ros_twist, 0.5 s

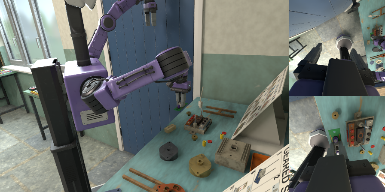R 491 -103 109, 0 -1 -100, 57 -82 1, 15. L 508 301 503, 0 0 -100, 0 -100 0, 94. Base. Camera 25 -925 543, 29 88 -37, 94 -34 -8

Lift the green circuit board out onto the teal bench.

right_twist: {linear: {x: -0.002, y: 0.004, z: -0.148}, angular: {x: 0.00, y: 0.00, z: 0.00}}
right_gripper: {position: 0.000}
left_twist: {linear: {x: 0.000, y: 0.000, z: 0.000}, angular: {x: 0.00, y: 0.00, z: 0.00}}
left_gripper: {position: 0.094}
cmd_vel: {linear: {x: 0.000, y: 0.000}, angular: {z: 0.000}}
